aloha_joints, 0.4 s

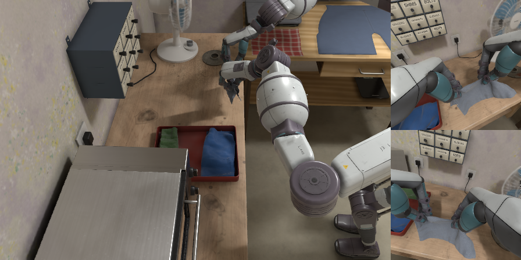R joints 100 59 -77 118 51 -56 73, 739 -152 993, 10 36 -93, 99 0 10, 0, tips 20 47 154, 27 64 155, 6 61 154. L joints 98 36 -75 117 38 -74 88, 725 -49 988, 10 -35 -93, -99 -4 -10, 0, tips 23 -47 154, 34 -63 155, 6 -59 154. Torso joints 435. Base. Camera 627 979 1855, 16 -66 -74, -98 -19 -4
[1.706, 0.627, -1.305, 2.042, 0.658, -1.295, 1.544, 0.00, 0.023, -0.047, 0.154, 0.034, -0.063, 0.155, 0.006, -0.059, 0.154, 1.753, 1.034, -1.338, 2.065, 0.891, -0.970, 1.276, 0.00, 0.020, 0.047, 0.154, 0.027, 0.064, 0.155, 0.006, 0.061, 0.154, 0.435, 0.000, 0.000, 0.000]

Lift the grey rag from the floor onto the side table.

[1.705, 0.630, -1.304, 2.044, 0.659, -1.292, 1.543, 0.00, 0.024, -0.072, 0.144, 0.029, -0.046, 0.148, 0.007, -0.054, 0.151, 1.754, 1.033, -1.338, 2.066, 0.889, -0.972, 1.277, 0.00, 0.024, 0.074, 0.145, 0.028, 0.047, 0.148, 0.007, 0.054, 0.151, 0.435, 0.021, -0.048, 0.068]
